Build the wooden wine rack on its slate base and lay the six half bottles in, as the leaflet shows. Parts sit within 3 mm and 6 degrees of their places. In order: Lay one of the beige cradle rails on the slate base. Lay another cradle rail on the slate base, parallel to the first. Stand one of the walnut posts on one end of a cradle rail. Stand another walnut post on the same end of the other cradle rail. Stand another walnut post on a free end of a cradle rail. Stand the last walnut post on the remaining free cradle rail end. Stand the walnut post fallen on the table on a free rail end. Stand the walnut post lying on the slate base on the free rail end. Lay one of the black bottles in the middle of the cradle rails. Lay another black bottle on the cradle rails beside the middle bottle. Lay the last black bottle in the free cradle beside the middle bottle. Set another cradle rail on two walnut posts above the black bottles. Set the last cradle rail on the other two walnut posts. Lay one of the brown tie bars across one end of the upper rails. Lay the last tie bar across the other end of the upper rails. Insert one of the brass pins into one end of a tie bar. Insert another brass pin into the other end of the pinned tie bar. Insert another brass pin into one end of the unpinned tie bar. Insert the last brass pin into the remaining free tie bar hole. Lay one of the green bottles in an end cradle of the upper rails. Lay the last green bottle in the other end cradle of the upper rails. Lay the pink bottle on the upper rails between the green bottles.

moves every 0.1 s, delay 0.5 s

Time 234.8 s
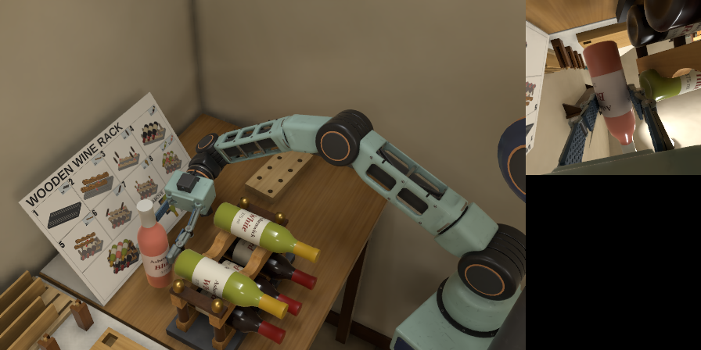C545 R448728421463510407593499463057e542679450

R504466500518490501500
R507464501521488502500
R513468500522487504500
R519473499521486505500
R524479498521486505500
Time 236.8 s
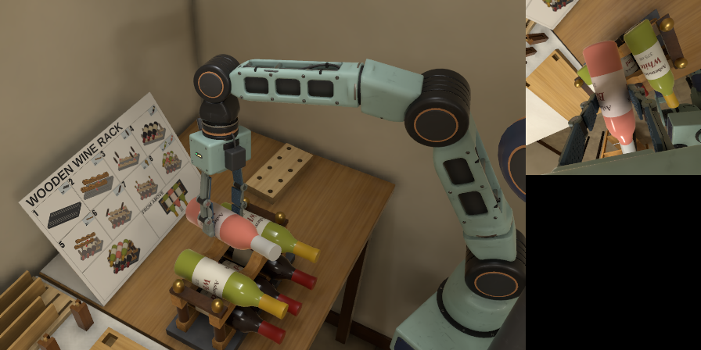C545 R485705418498598481570515570057e573626407

R500503500502498501500
hold
hold
hold
R501501501
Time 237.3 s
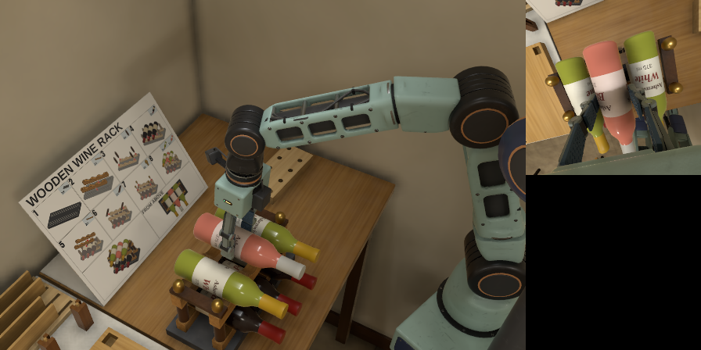C545 R489718417491600503551502586057e580623402

R502505501500500499500
R502507501
R501508500
R501508500
R500507500
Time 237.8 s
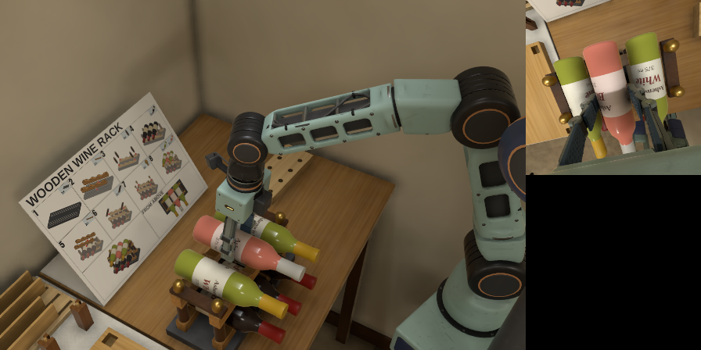C545 R489719417490599504550502586057e580623402

R500505500
R500503500
R501502500
R501501500
R501500500
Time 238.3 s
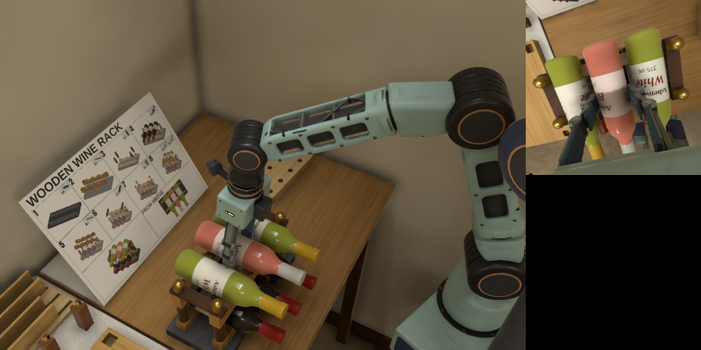C545 R490724417491600504550501586057e578624403

R501500500
hold
hold
R500498500
hold
